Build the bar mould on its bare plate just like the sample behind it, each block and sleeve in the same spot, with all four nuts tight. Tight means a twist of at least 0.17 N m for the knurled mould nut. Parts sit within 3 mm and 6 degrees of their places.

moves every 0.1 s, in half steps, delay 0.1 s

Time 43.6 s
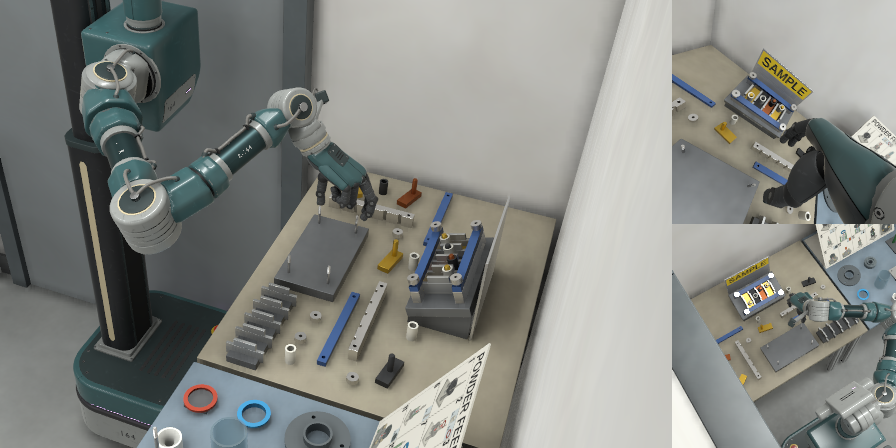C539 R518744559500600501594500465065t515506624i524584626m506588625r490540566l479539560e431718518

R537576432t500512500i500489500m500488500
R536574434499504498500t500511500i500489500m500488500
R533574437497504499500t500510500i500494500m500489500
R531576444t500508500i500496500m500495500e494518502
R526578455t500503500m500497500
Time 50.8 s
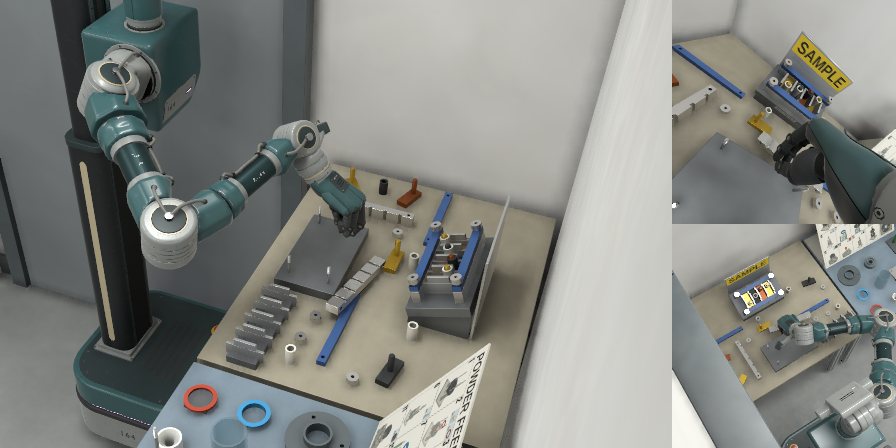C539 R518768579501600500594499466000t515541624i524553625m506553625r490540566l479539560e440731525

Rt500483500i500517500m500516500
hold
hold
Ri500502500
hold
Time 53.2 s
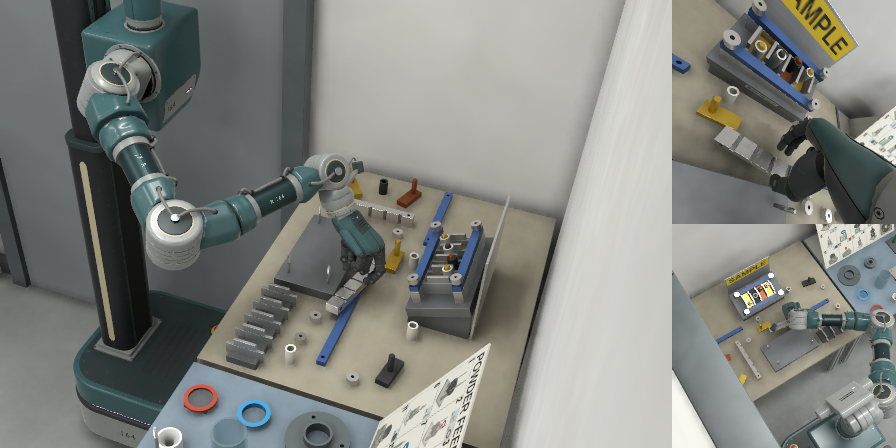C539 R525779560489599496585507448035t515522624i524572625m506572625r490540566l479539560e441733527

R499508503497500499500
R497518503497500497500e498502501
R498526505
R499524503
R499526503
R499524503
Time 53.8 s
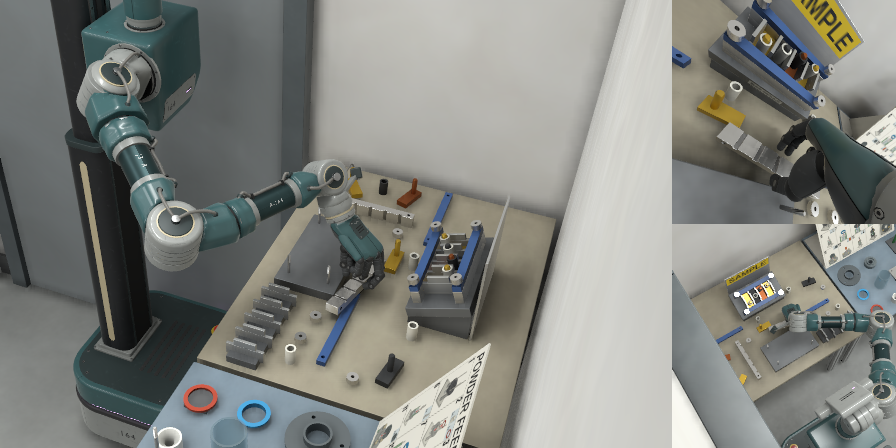C539 R525784560490599494585506448035t515522624i524572625m506572625r490540566l479539560e441735528

R499516503
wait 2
Rt500498500
hold
Rt500497501
hold
Rt500496501
hold
Rt500505500i500495500m500495500
hold
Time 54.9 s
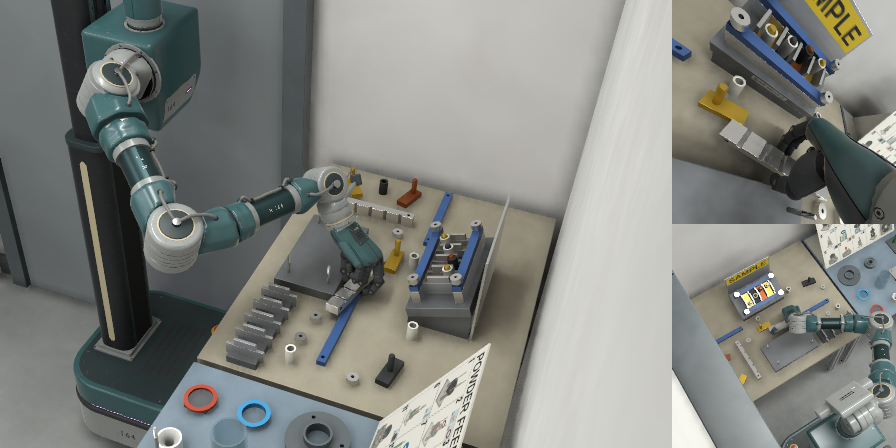C539 R525787560490599495585506448034t515523625i524572625m506572625r490540566l479539560e441735528

R498498501t500505500i500495500m500495500
Rt500505500i500495500m500495500
Rt500501500i500499500m500499500
Rt501513497i499495499m500494498r500501499l500500499
Rt502524491i498490496m499489495r500500497l500500497
R499498503t503532487i498485495m499485493l501500497
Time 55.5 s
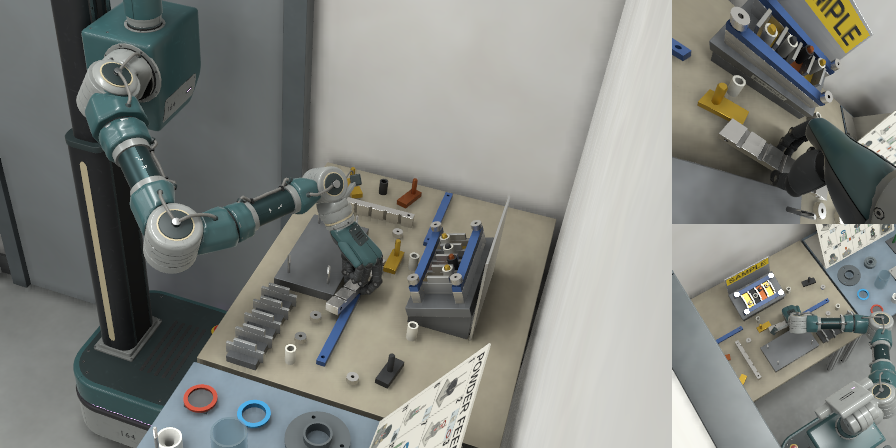C539 R525787560490599495585506448023t516528625i524567625m506567626r490540565l479539559e441735528

Rt503530488r500500497
Rt503530488i498484496m500484494r500500497l501501497
hold
Ri498485495r500500497
Rr500500497l500500498
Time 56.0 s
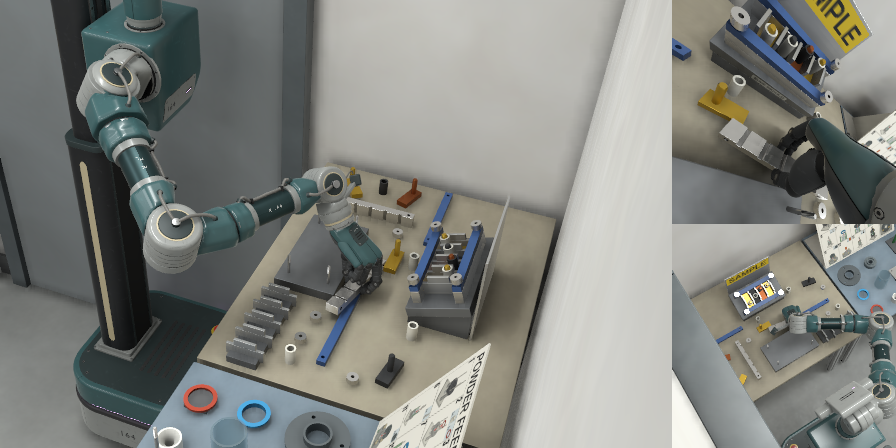C539 R525787560490599494585506448022t516529624i524566625m507566625r491540560l479540554e440735528

hold
R499494503r499501498l500500498
R499490503
R499482503
R499474503r500501499l500501499
R499468503499500498500
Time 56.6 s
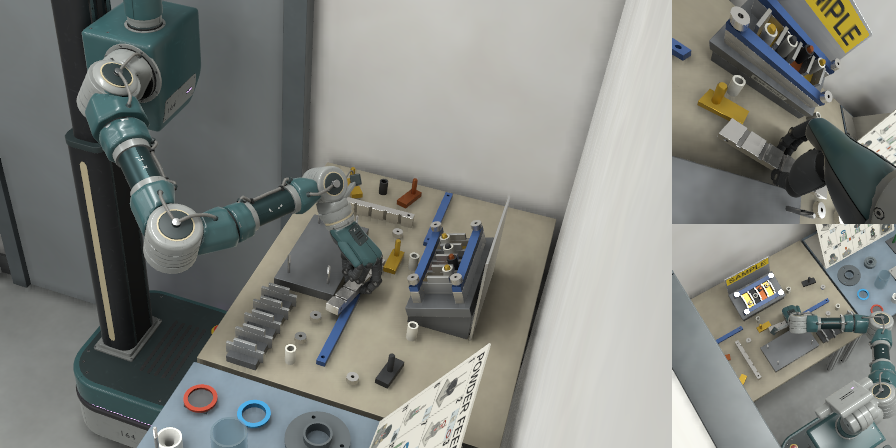C539 R525786560490599494585506448022t516529624i524566625m507566626r490541557l479540552e441735528

R499468503
R499476503m498484493r500501499l500501499
hold
hold
hold
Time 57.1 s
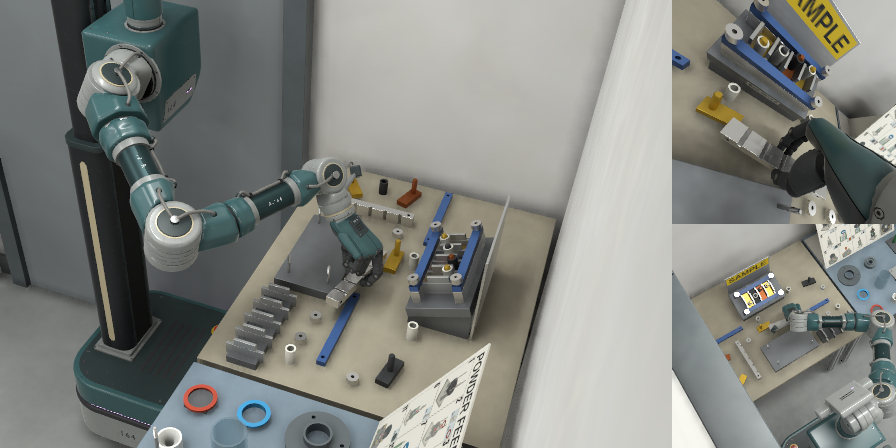C539 R525782560490599494585505448022t516529624i524566625m506566626r490542556l478542551e441734527

hold
R498474505501498496500
R496454508504496492500
R494436508507494489500
R493436511506492487500e483478483
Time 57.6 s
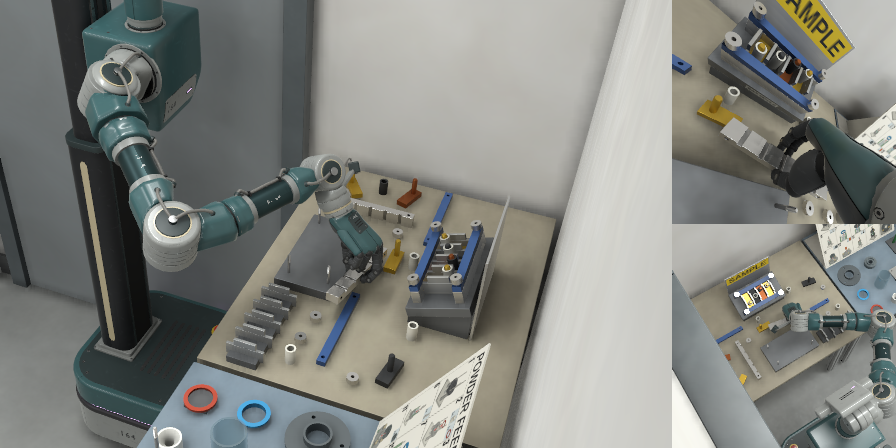C539 R525777560494600496586503449022t516529624i524566625m506566626r490542556l478542551e439732525

R490440527503492484500e486482486
R489450546500492481500e493492492
R486468567496494476500e504508505
R485484577493494475500e514518514
R483496584491496476500e523526522
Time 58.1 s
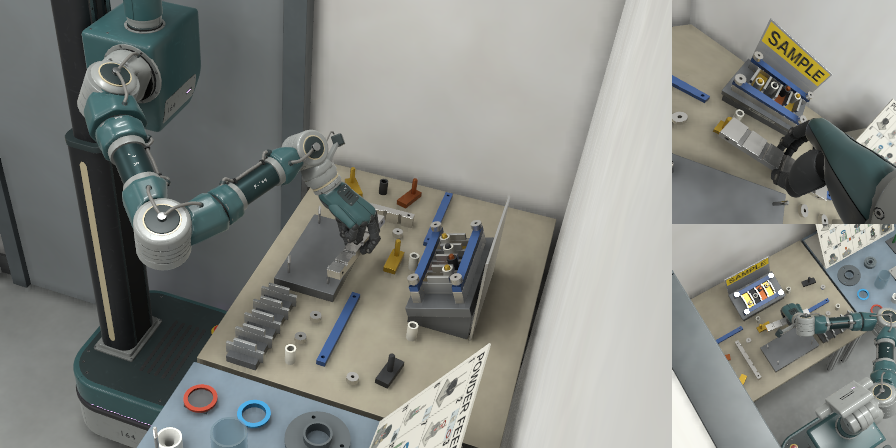C539 R523766570510599496588489455022t516529624i524566625m506566626r490542556l478542551e438731525

R485496584489496474500e528528526
R483498584489496474500e530534532
R483496584491496474500e534532537
R483498584491496474500e536532540
R485496584491494474500e538530546
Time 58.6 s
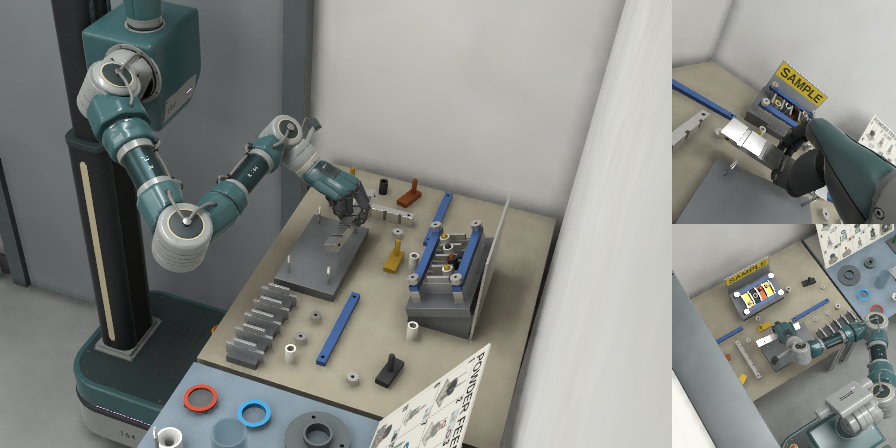C539 R520766590532594488585466460022t516529624i524566625m506566626r490542556l478542551e447739534

R483498584491494474500e537532550
R485500582490496472500e538532552
R484506576486496467500e532534554
R486512567484498461500e525534553
R487516553482498455500e512540547
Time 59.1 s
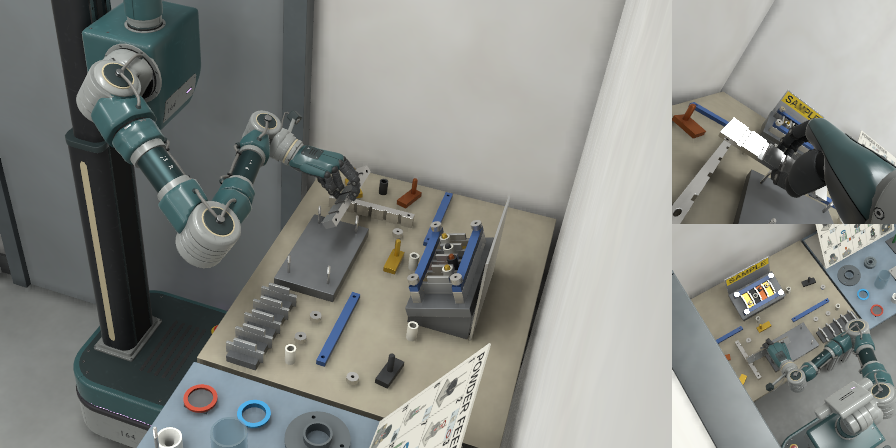C539 R518767609555582481575442467022t516528624i524566625m506566626r490542556l478542551e455748547

R491518541483500453500e491552541
R492524531483500451500e470566536
R492524524481500454500e461566533
R492526520484500461500e461558527
R496526514489500470500e464546524
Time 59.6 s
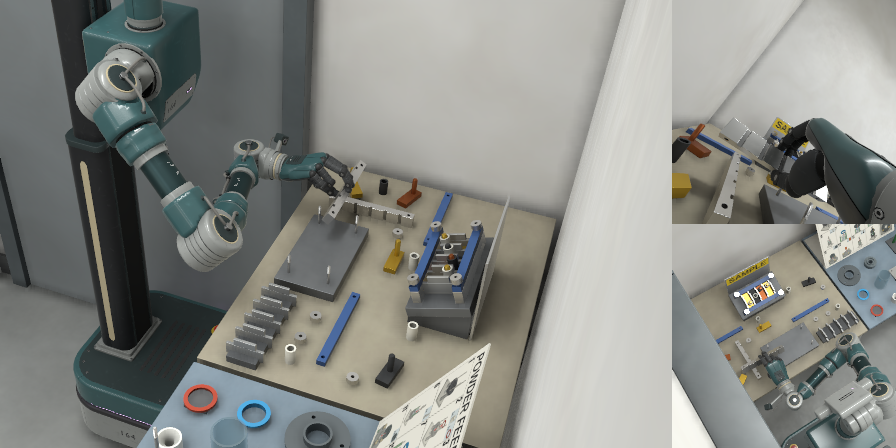C539 R517773617582548470544413479022t516527625i524565625m506564625r490542556l478542551e449763556

R497528510493500481500e464540517
R498528505t502532487i498488496m500487494r500501500e466532512
R497516503e477520506
hold
R499496503
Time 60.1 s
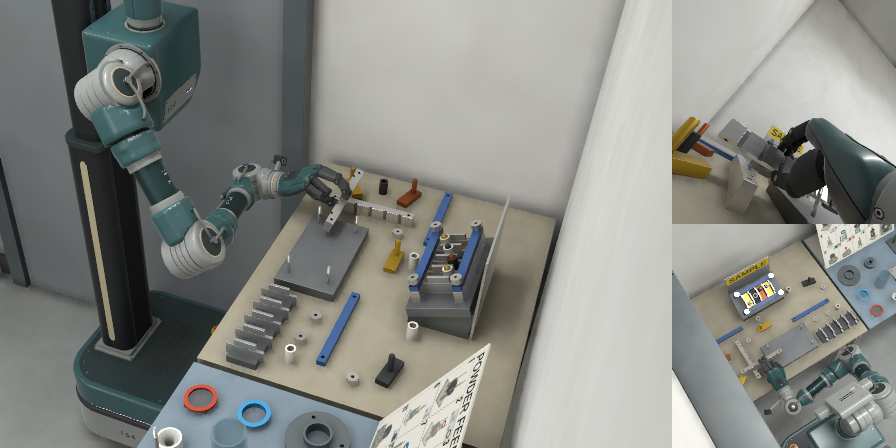C539 R517779618586541468537409482022t515527624i523564625m507564625r490543556l478542551e443769559

hold
hold
hold
R497504503499498498500
R496510501
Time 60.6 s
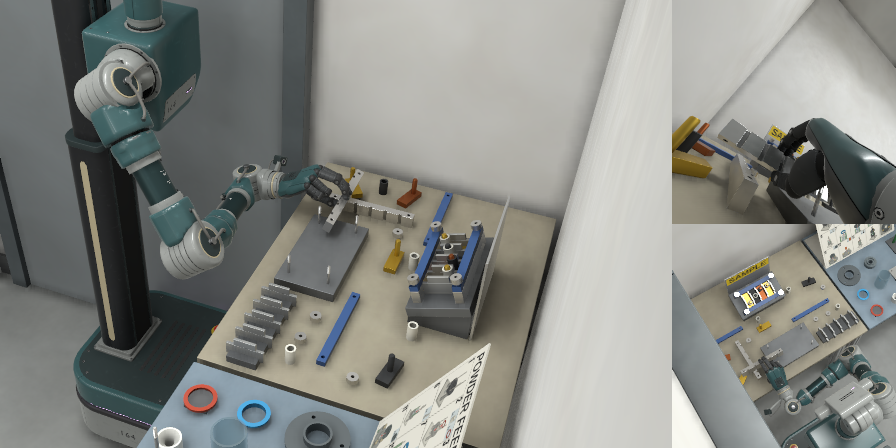C539 R517779618586540469536409482022t515527624i523564625m507564625r490543556l478542551e443769559

R496516501499498498500
R498512501
R498508501499500498500
R499504503
R497502503
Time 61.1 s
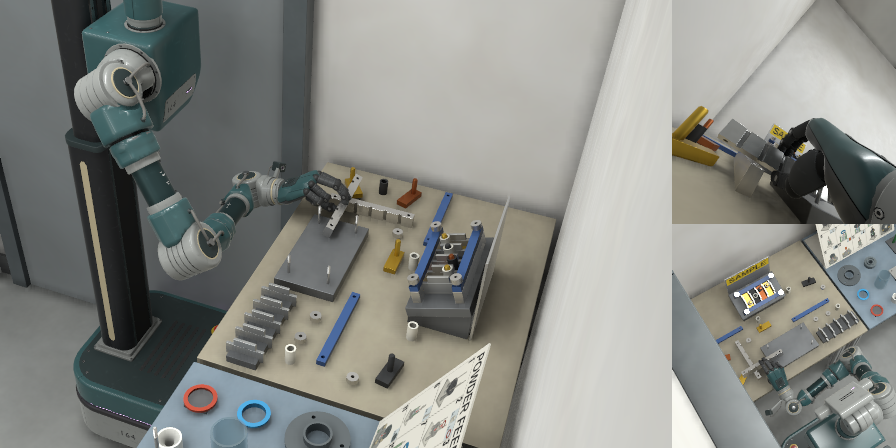C539 R517782617587539469535408483022t515527624i523564625m507564625r490543556l478542551e442770559

hold
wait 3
R499502503t501517495i500494498m499493497
Rt500499500i500499500m500499500
Ri500501500m500501500
Rt500498500i499501500m500501500
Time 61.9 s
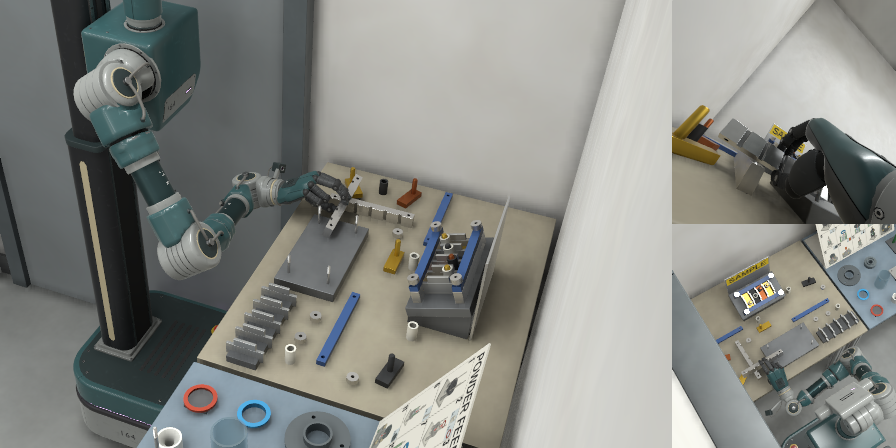C539 R517782618587539469535408482025t515526624i523566625m506566625r490543556l478542551e441770560

Rt500499500i500502500m500502500
Rt500498500i500502500m500502500
Rt500493500i500508500m500507500r500498503l500499503
Rt500492499i500507500r500497504
Rt500495500i500504500m500505500r500498506l501498506
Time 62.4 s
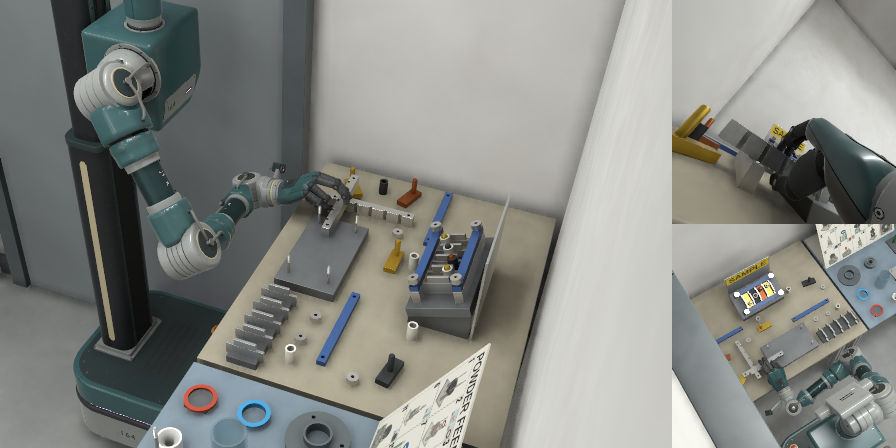C539 R517783618587539469535408483039t515519624i523573625m506573625r490541558l478541553e441770560

Rt500499500i501501500l500499503
Rt500501500r500500502
Rt500502500r500500502l500500502
Rt500501500r500500502
hold
Rr500500502l500500502
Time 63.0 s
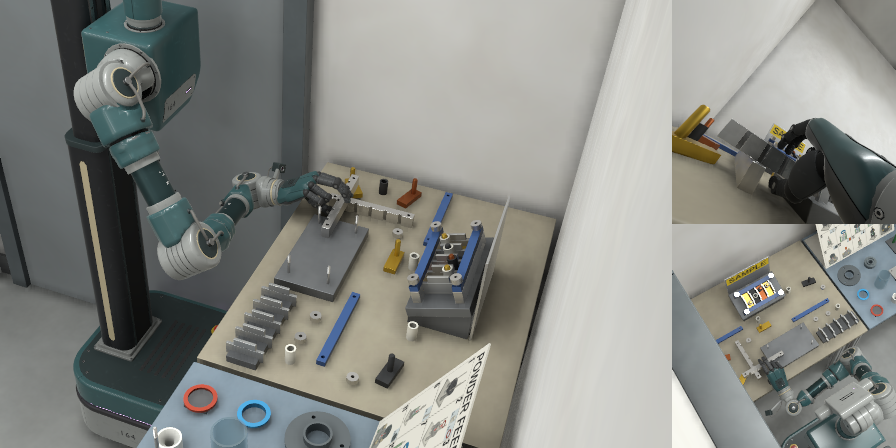C539 R517783618587539469535408483041t515519624i524574625m506575625r490540564l478540558e441770560

Rr500500502
R493498505502500506500
R489498506505500515500l501499501
R489496506509500524500
R493494505511500532500e500496494
R499492503513500538500e504492492
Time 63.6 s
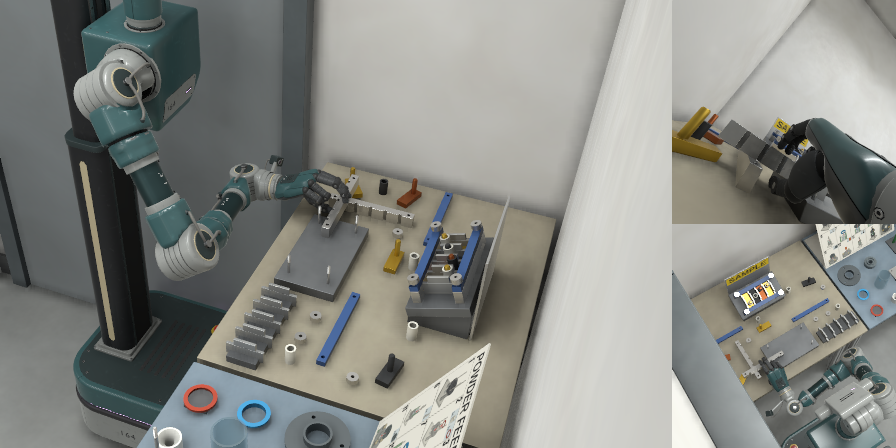C539 R515783618580553472549416477041t515519624i524574625m506575625r490540566l479539560e440771559

R503492501516500539500e506492494
R503494501517502541500e508494497
R503494501517502541500
R504492501517500541500
R506492500516500539500
